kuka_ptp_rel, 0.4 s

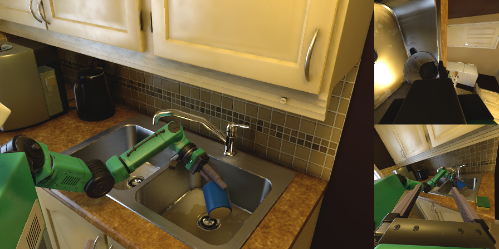R joints 0 42 23 124 -52 79 -27, 321 -120 468, 12 99 -7, 92 -14 -38, 80. L joints 33 28 17 70 76 -86 28, 596 315 214, 57 -71 -41, 31 -28 91, 10. Torso joints 772. Camera 385 -468 886, 11 87 -48, 99 -13 0

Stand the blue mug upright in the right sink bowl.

L: PTP_REL {A1 -3.89, A2 4.21, A3 -9.13, A4 8.26, A5 -14.94, A6 5.42, A7 -4.19}
L: GRIP(0.0)
